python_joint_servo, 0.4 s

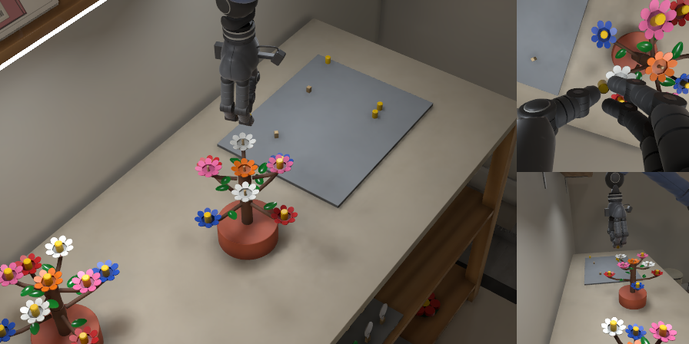R joints 125 15 -119 87 -72 35 66, 829 -27 268, -1 2 -100, -6 100 2, 4, tips 0 -14 177, 15 15 179, -15 10 177. Torso joints 551. Base. Camera 306 1153 1390, 27 -65 -71, -93 -36 -3
arm.servo_j([2.180, 0.266, -2.085, 1.520, -1.258, 0.614, 1.143])
arm.gripper.move(0.004)
arm.move_thumb(0.000, -0.014, 0.177)
arm.move_index(0.015, 0.015, 0.179)
arm.move_middle(-0.015, 0.010, 0.177)
torso.move(0.551)
base.move(0.000, 0.000, 0.000)

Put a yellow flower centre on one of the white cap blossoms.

arm.servo_j([2.157, 0.208, -2.087, 1.445, -1.251, 0.621, 1.134])
arm.gripper.move(0.000)
arm.move_thumb(0.000, -0.011, 0.175)
arm.move_index(0.015, 0.010, 0.178)
arm.move_middle(-0.015, 0.010, 0.178)
torso.move(0.550)
